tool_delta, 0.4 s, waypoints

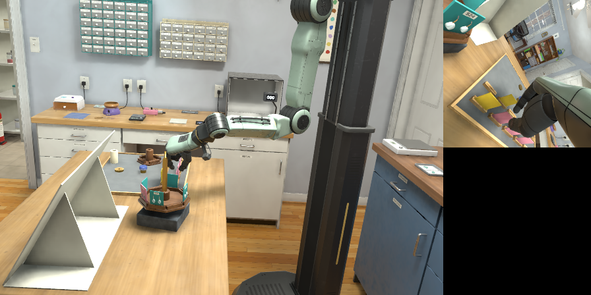R -136 521 1329, -7 88 47, -99 -12 8, 5, tips 20 39 149, 21 73 150, 8 53 89, -14 49 80. Base. Camera 601, 2 31 95, 100 -6 0

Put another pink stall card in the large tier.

R508499516499499500499t500502500i500499500m500500499r500500500 B500500500
